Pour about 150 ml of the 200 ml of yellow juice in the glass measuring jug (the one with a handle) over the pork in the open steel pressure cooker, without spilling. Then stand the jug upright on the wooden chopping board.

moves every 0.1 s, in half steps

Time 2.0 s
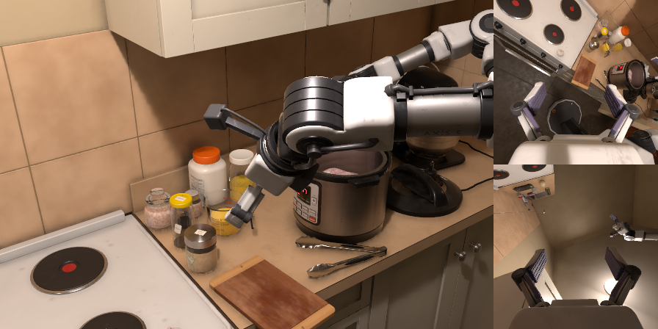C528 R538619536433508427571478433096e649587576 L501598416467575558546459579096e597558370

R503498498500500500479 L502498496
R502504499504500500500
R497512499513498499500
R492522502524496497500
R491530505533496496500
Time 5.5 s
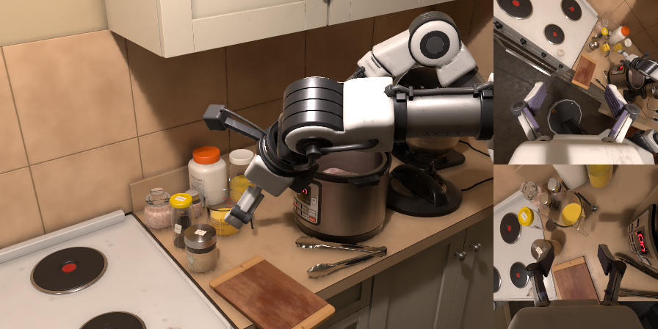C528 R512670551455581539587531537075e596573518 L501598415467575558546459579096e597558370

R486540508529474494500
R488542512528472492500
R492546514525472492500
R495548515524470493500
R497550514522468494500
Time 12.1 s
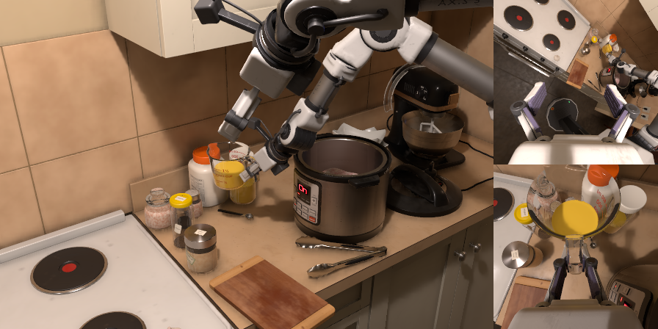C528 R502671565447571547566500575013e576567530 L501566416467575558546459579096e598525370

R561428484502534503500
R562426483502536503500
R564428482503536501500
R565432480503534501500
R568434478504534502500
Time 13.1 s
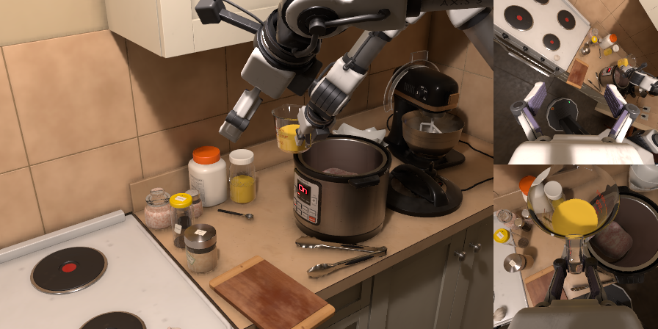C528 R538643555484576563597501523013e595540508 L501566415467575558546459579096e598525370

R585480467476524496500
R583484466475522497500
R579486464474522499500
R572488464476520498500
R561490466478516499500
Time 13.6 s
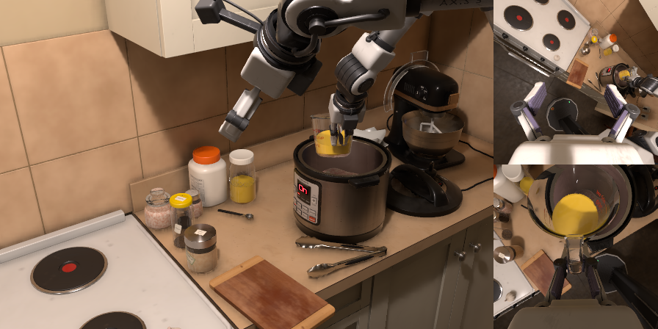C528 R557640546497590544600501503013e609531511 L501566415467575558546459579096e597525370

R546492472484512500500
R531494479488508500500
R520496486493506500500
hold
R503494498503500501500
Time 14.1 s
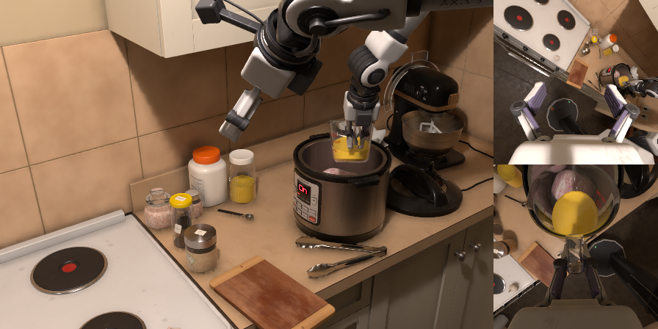C528 R564639542500594534600501496013e615528514 L501566415467575558546459579096e597525370

R503494498
R503494498503500498500
R503494498503500498500
hold
R504494500
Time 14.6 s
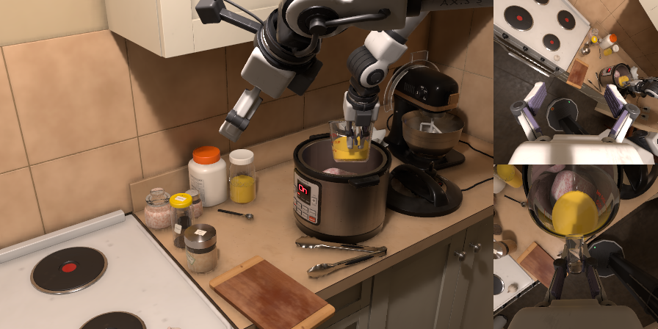C528 R564639542501594534600500496013e615529513 L501566415467575558546459579096e597525370

R504490500496500500500
R504488502488500500500
R503486505479500501500
R505484509476500503500
R503482510476500503500
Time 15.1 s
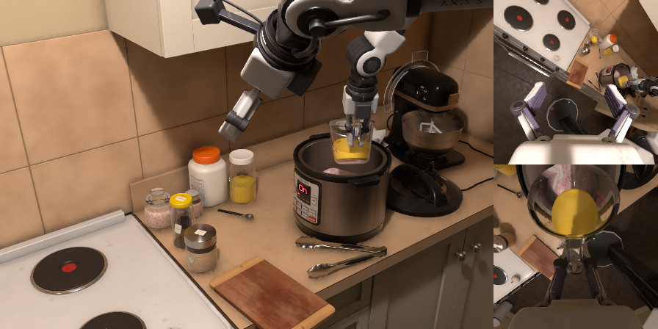C528 R565638543501598520600500496013e621529526 L501566415467575558546459579096e597525370

R503484510479500501500
R504486507484500500500
R502488503487500501500
R502488503489500502500
R502490503491500501500
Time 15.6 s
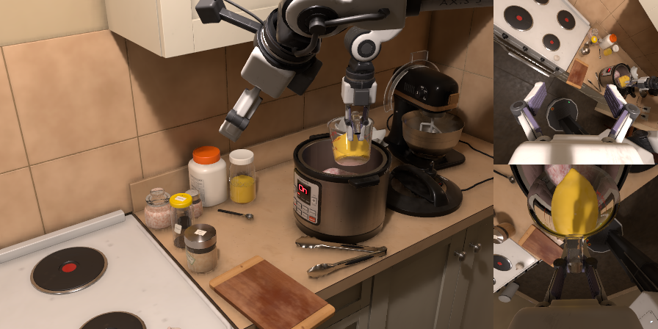C528 R565636545500600503600500496013e627532541 L501566416467575558546459579096e597525370

R504490502493500500500
R502490503493500500500
R502490503492500502500
R503492505492500502500
R505492504493500500500
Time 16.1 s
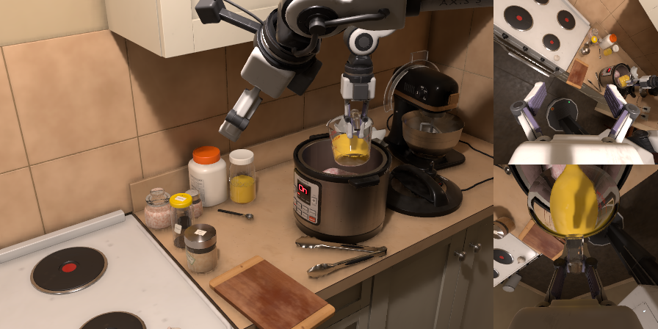C528 R565635546499600493600500496013e630535548 L501566416467575558546459579096e597525370

R505492504493500500500
R502492503493500500500
R502492503492500502500
R503492505491500501500
R503492505491500501500
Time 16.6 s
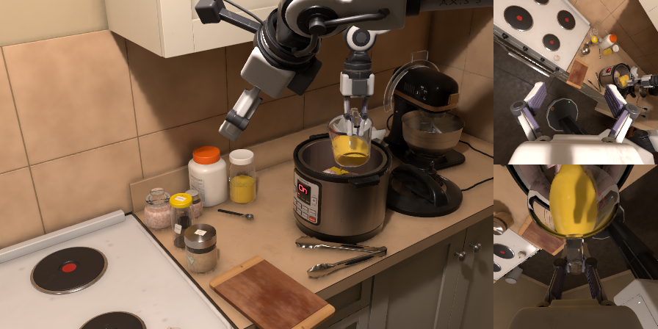C528 R565634548499599484600500496013e632538555 L501566416467575558546459579096e597525370

R503492505493500500500
R503494505494500501500
R503494505492500502500
R503494505491500501500
R503492505493500500500
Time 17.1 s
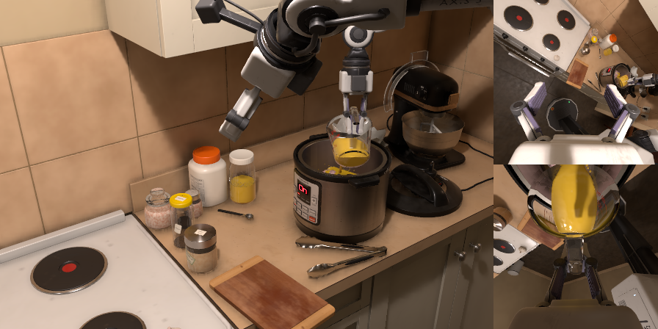C528 R565634550499597475600500496013e635542561 L501565416467575558546459579096e597525370

R503494505493500500500
R503494505491500501500
R503494505491500501500
R504494507491500501500
R504494507493500500500
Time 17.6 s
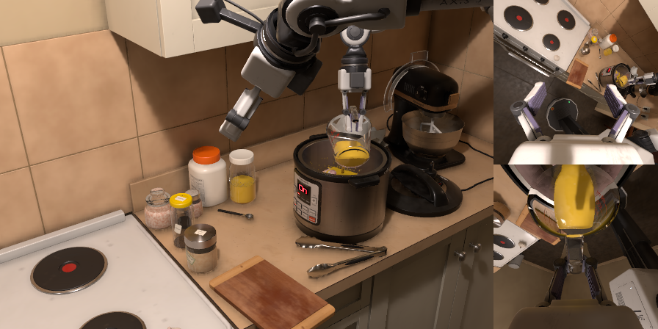C528 R565634552499594467600500496013e636546566 L501565416467575558546459579096e597525370

R503496505494500501500
hold
R502494499498500501500
hold
hold
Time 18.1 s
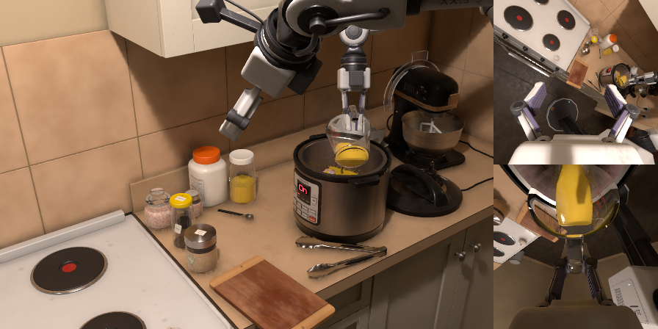C528 R565634553498593463600500496013e637548568 L501565416467575558546460579096e597525370

hold
hold
hold
R503496498500500500500
hold
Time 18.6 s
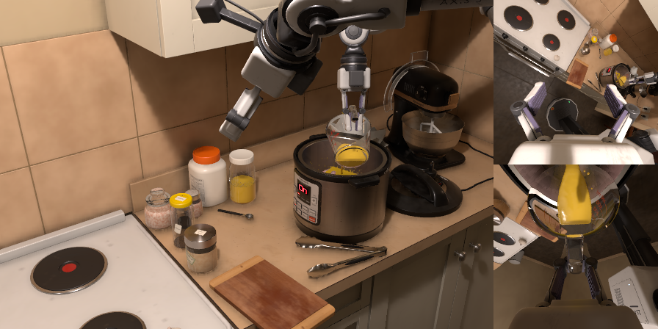C528 R565634553498593463600500496013e637548568 L501565416467575558546460579096e597525370

hold
hold
hold
hold
R503492493
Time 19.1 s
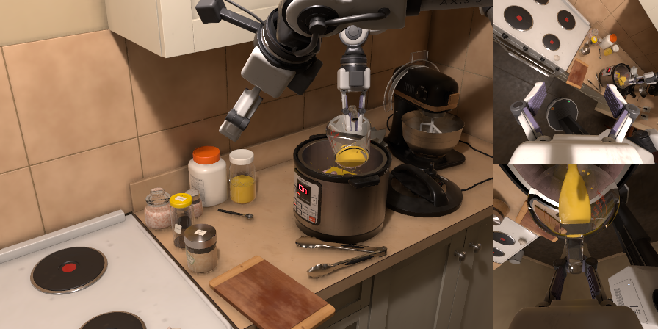C528 R565634553499593463600500496013e637548568 L501565416467575558546460579096e597525370

R505492492
hold
hold
hold
hold
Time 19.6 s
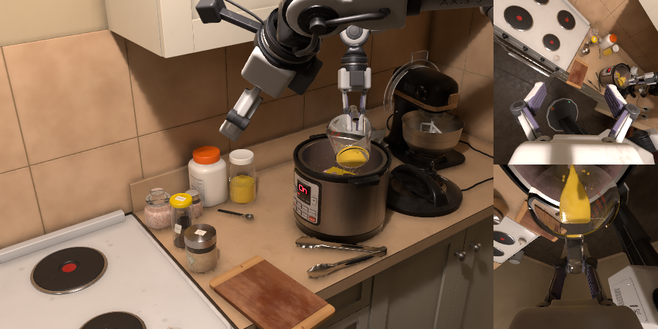C528 R565634553499593463600500496013e637548568 L501565416467575558546460579096e597525370

R501496490509500499500
R501494483518500499500
R502494473529500499500
R502494468535500500500
R504498467538500498500
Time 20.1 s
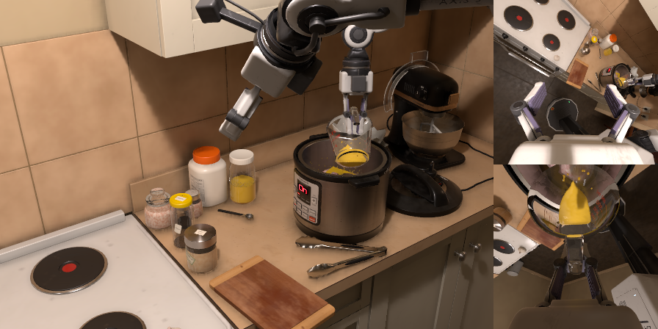C528 R565634550499597477600500496013e633540557 L501565416467575557546460579096e597525370

R503502470538500498500
R502506476540500497500
R501508478541500499500
R501510483541500499500
R502514485539500500500
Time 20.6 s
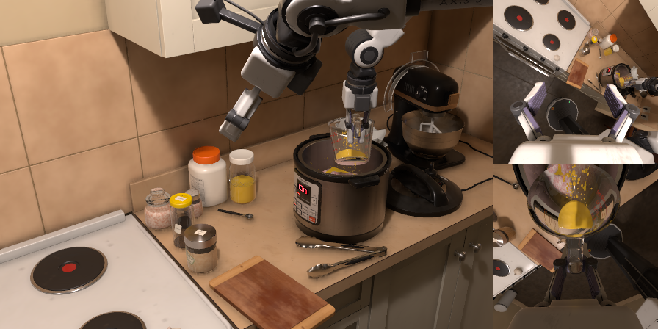C528 R565637543500599512600500496013e622529529 L501566416467575557546460579096e597525370

R503516489541500499500
R499512494541498499500
R487496506537490499500
R472478515535482500500
R460460522532476502500
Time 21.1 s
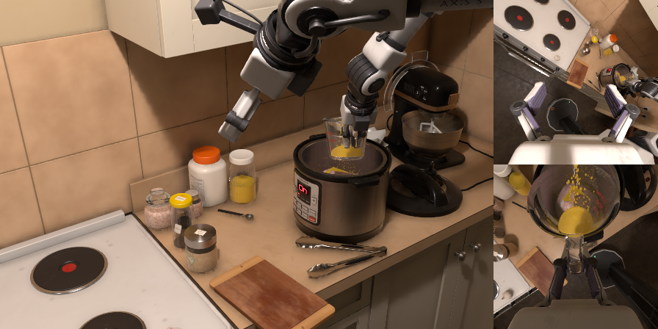C528 R562639543500590544600500501013e611530504 L501566415467575558546459579096e597525370

R451448523530472503500
R443440522525470503500
R439436518525468503500
R433436513522466505500
R429436506520466506500
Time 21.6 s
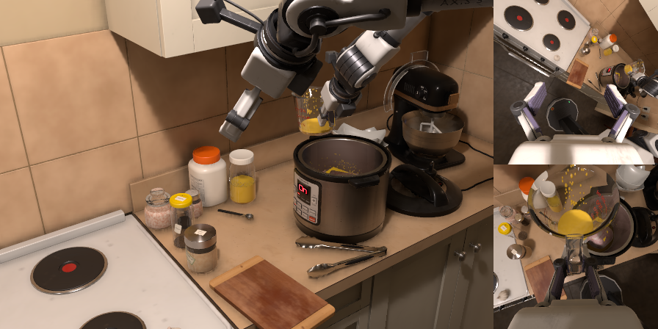C528 R546626548481576562595499530013e612530498 L501566415467575558546459579096e597525370

R427438500516464507500
R430442493513462506500
R431448486508460505500
R433454478505460504500
R435462469502460503500
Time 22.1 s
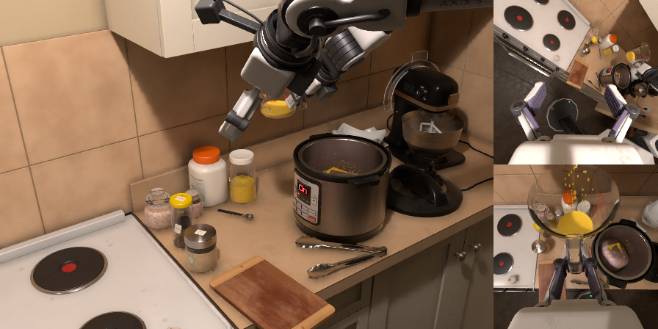C528 R527614545458571557580499560013e613529497 L501566415467575558546459579096e597525370

R439472465502460503500
R441482461502460503500
R447490459502460503500
R456500459502460503500
R464510459500460504500
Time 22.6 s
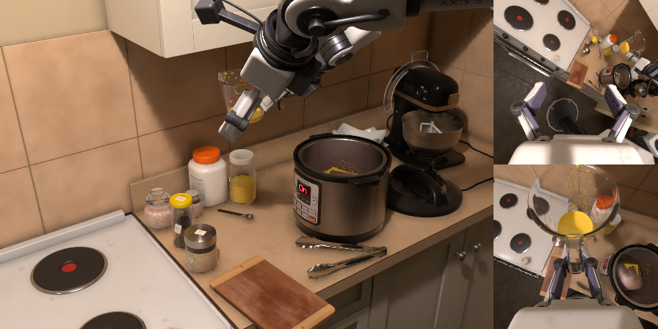C528 R512612535440570539554499584013e610530498 L501566415467575558546459579096e597525370

R470520458499460503500
R477532458499460503500
R482544459501460502500
R487558459501460502500
R491574459499462503500
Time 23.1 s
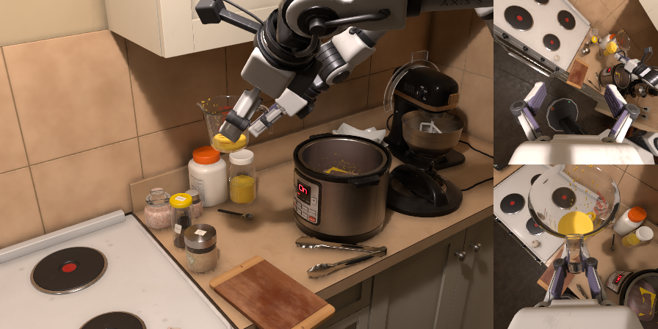C528 R506623524430570516521499598013e603534500 L501566415467575558546459579096e597525370

R498586462499464503500
R506596468499470503500
R513602471498476501500
R519606477499480503500
R525608480499484503500
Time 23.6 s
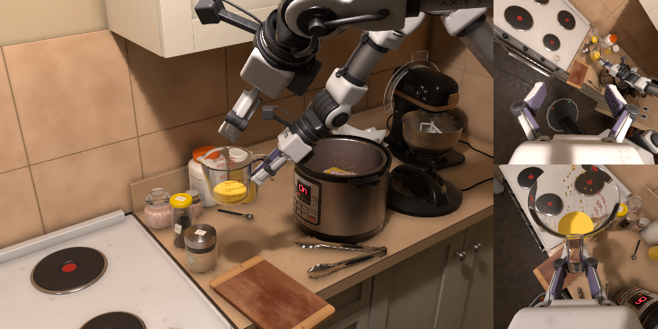C528 R507650515429570497495499600013e588545505 L501566415467575558546459579096e598525370

R527608483499490503500
R529608487499492503500
R532610488501494502500
R534608491500496500500
R535608493
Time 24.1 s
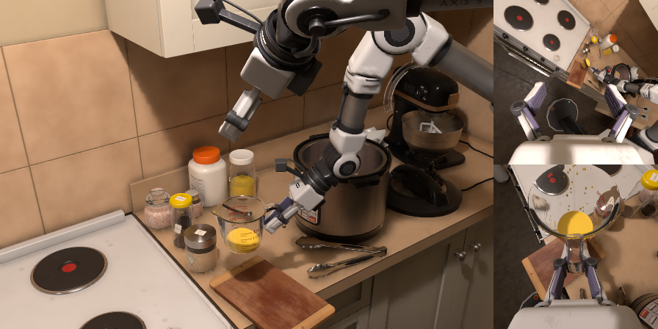C528 R514679512429570492488499599013e573565508 L501566415467575558546459579096e598525370

R535604493499498503500
R532592495
R526574496
R517552497
R512536497
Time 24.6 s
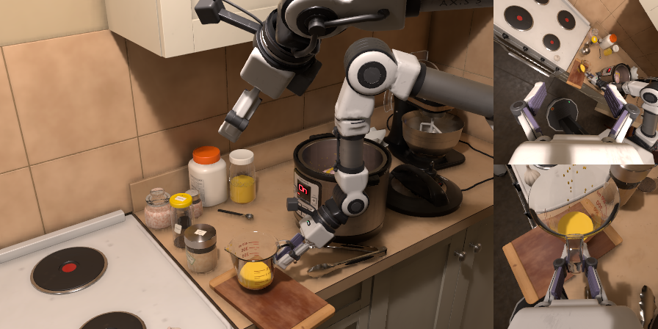C528 R520701510429570491487500599013e563585511 L501566415467575558546459579096e598525370

R509522499
R507514500
hold
hold
R503498501
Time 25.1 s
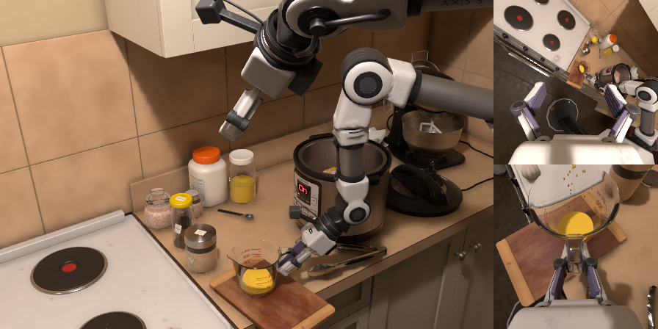C528 R521705510429569491487499599013e562589512 L501565415467575558546459579096e598525370

hold
hold
R503500501500500500516
hold
hold
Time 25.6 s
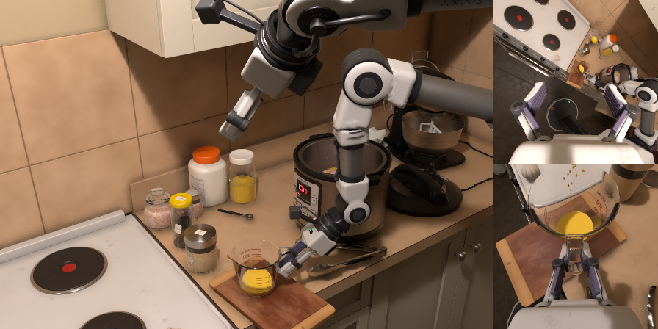C528 R521705510428569491487499599018e562589512 L501566415467575558546459579096e598525370

hold
R505494501497500499530
R514484501
R527470502500500500500
R543454505
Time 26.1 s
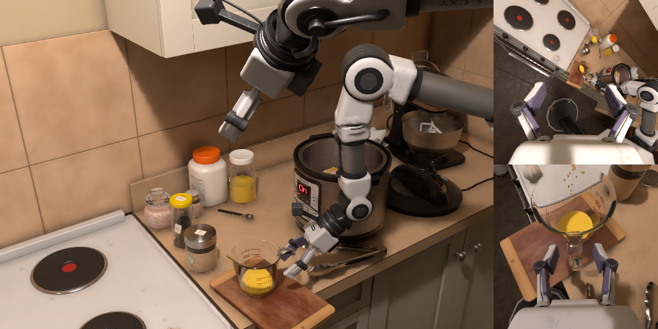C528 R523703510429569490487500599060e563586512 L501566415467575558546459579096e598525370

R554442507
R556438508
R551444507
R538456505
R525472503
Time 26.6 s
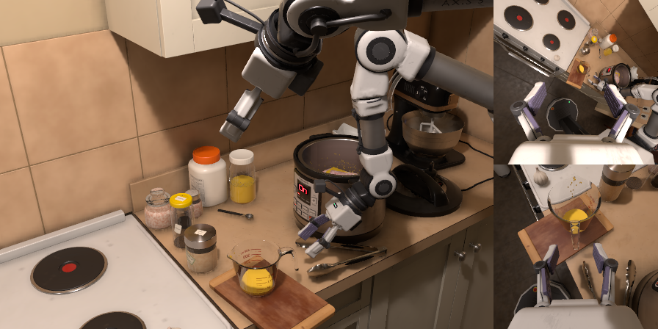C528 R535689512429569491487500599060e569573516 L501565415467575558546459579096e597525370

R513486502
hold
hold
hold
hold
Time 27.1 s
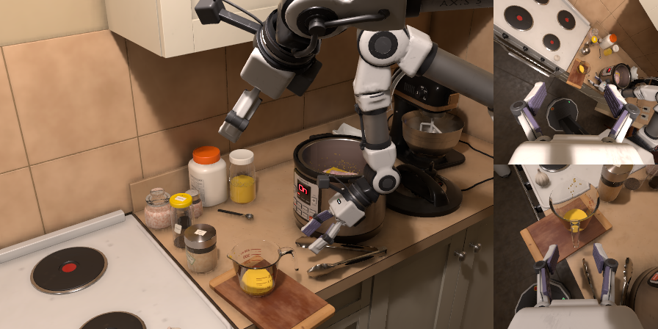C528 R537687512429569490487500599060e570571517 L501566415467575558546459579096e597525370

hold
R504498502
R503500505
hold
hold
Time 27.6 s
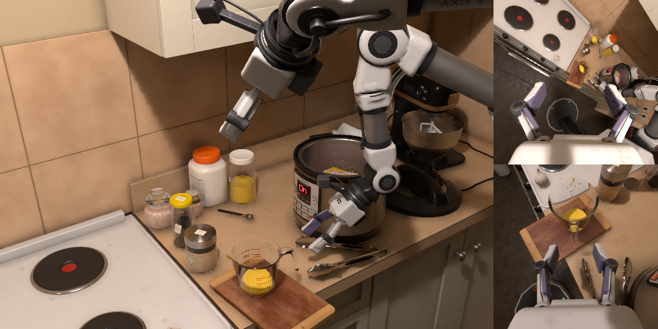C528 R537688513429569490487500599060e570572518 L501566415467575558546459579096e597525370

hold
hold
hold
hold
hold
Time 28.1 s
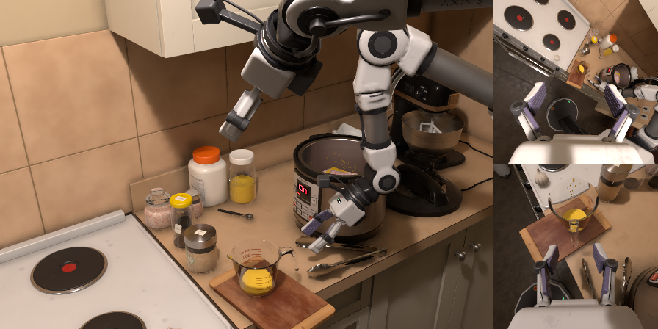C528 R537688513429569490487500599060e570572518 L501566415467575558546459579096e597525370

hold
hold
hold
hold
hold
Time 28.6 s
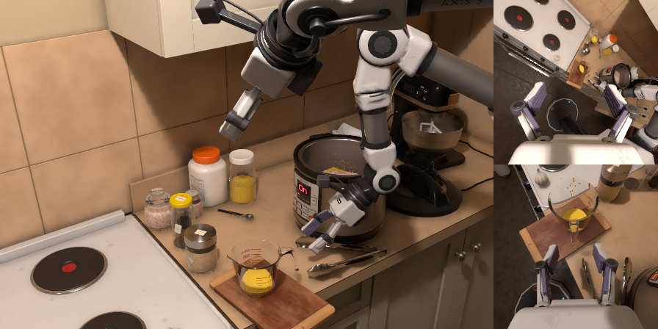C528 R537688513429569490487500599060e570572518 L501566415467575558546459579096e597525370

hold
hold
hold
hold
hold
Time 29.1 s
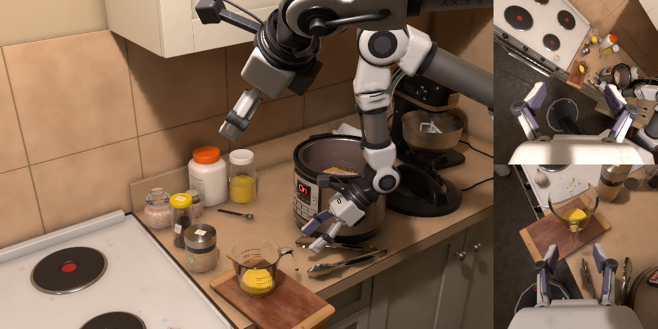C528 R537688513429569490487500599060e570572518 L501566415467575558546459579096e597525370

done
